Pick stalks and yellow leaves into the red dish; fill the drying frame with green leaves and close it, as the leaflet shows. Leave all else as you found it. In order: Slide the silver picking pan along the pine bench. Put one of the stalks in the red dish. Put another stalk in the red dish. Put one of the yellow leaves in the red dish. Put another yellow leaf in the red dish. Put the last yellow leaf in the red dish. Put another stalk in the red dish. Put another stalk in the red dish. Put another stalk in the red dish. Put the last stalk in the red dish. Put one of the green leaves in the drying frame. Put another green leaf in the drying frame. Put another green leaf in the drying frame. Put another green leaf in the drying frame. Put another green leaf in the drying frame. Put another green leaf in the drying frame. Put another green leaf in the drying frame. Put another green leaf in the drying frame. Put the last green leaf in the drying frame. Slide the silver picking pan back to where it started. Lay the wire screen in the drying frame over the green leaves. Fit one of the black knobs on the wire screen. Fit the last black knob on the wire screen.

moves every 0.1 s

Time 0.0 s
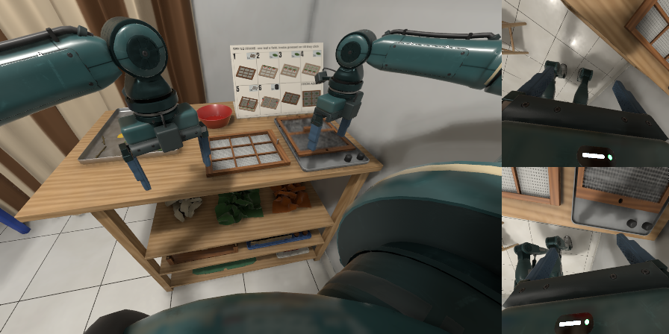C542 R551574357500600500584500555110e605520305 L462567317500600501583500556110e409524265 E466542

hold
R493500500 L493501494500501500500
R482500501 L483501484500503500500
R470500501 L472502475500505500500
R460499501 L465503468499507500460
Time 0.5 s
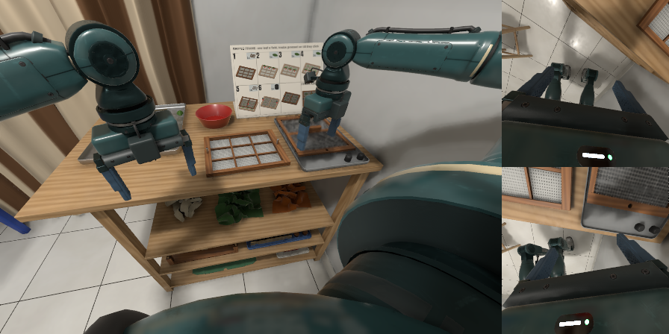C542 R543574358501600500584499555110e601517309 L456567311500600501585500552110e401525260 E466542

R454499501 L461504464499509500460
R453499502 L460504463500511500460
R459500501 L460504463500512500460e465507459
R468500501 L460504464499513500460e469506457
R480499501 L460503464499513500460e472507454
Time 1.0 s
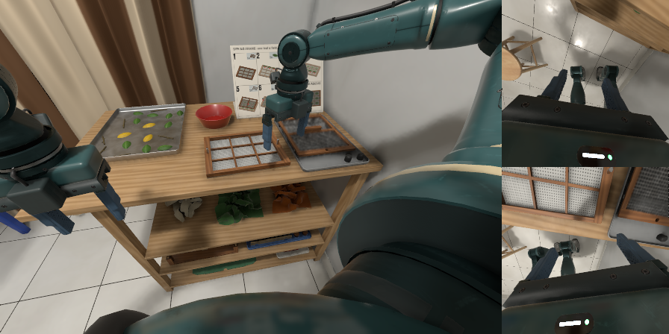C542 R520574358501600500583499555110e583503318 L432570290500600501595500531060e382529239 E466542

R491499501 L460503464499514500500e476509453
L461503463499514500500e479509450
R500500500 L461503463499514500500e483508448
L460504464499514500500e487509447
L460504464499514500500e492507447
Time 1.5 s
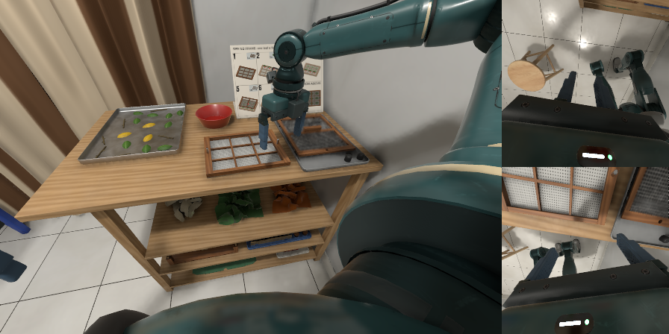C542 R519574358500600500583500555110e581502319 L410572270500600500600500506034e371534211 E466542

L460503464500513500500
L461503464500513500500
L461504465499513500500
L460504465499512500500
L460504464500511500500
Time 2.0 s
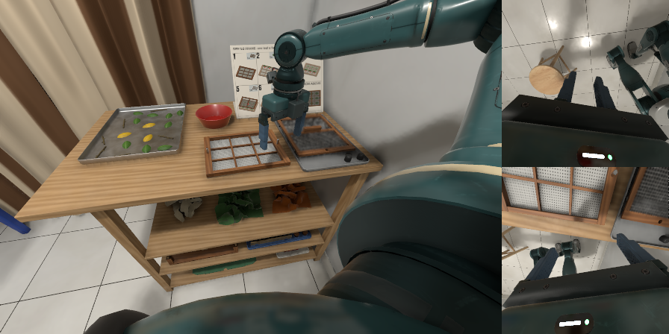C542 R519574358500600500583500555110e581502319 L389574251500600500598500482034e372538182 E466542

L461503465500509500500
L466503469500507501500
L472502475500506501500
L482501484
L492501493
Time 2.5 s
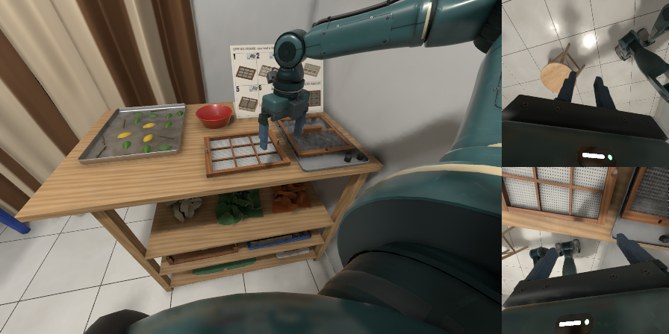C542 R519574358500600500583500555110e581502319 L374575237500600500596500472034e378539165 E466542

hold
hold
hold
B501501497
B504503490
B508505479
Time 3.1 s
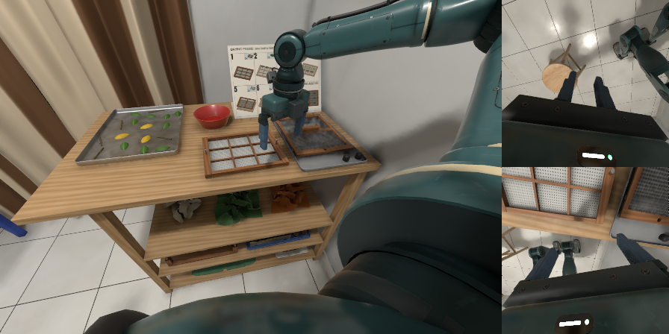C542 R519574358500600501583500555110e580502319 L374575237500600500596500472034e379539164 E466542

B512508468
L500500501 B516511459
B519513450
B522515442
B525516435
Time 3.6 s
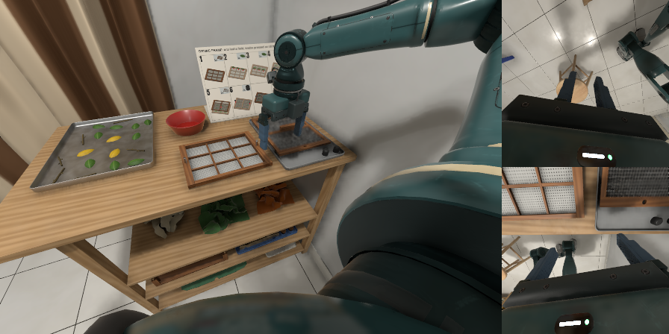C542 R519574358500600500583500555110e580502320 L374575238500600500596500472034e381539161 E466542

B528517429
B529518426
B530519422
B531520420
B531520420
